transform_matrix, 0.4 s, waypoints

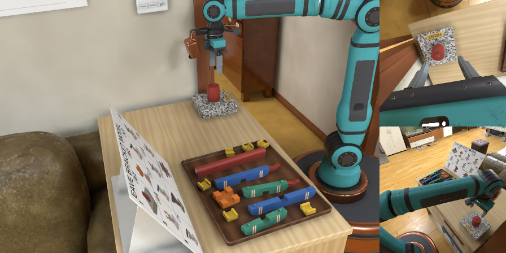R 564 -215 194, 0 2 -100, 4 100 2, 72. Camera 1067 1052 764, -24 -82 -53, -95 32 -6
matrix: -0.999 0.043 0.000 0.564 0.043 0.999 0.015 -0.215 0.000 0.015 -1.000 0.194; gripper: 0.072

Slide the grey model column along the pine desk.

matrix: -0.999 0.042 0.002 0.569 0.042 0.999 0.005 -0.235 -0.001 0.005 -1.000 0.148
